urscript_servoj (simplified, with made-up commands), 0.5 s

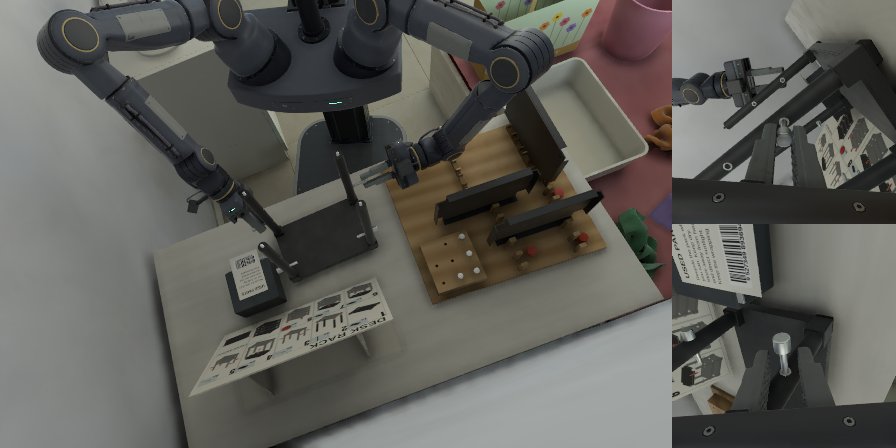R joints 19 48 15 112 -29 2 -103, 493 -127 114, 34 42 -84, -79 -36 -50, 24. L joints 45 69 -1 111 71 71 -144, 376 142 109, 41 -91 -2, 64 30 -71, 12. Torso joints 581. Base. Camera 852 252 1092, -34 -17 -93, -5 98 -17
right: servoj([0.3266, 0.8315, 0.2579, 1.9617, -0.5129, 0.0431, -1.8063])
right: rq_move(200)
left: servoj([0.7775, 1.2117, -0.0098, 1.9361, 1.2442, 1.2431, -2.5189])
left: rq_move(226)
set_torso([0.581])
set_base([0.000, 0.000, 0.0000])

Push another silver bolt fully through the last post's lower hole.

right: servoj([0.4435, 0.8443, 0.3395, 1.9087, -0.5441, 0.1170, -1.8551])
left: servoj([0.7778, 1.2120, -0.0098, 1.9359, 1.2437, 1.2444, -2.5188])
left: rq_move(255)
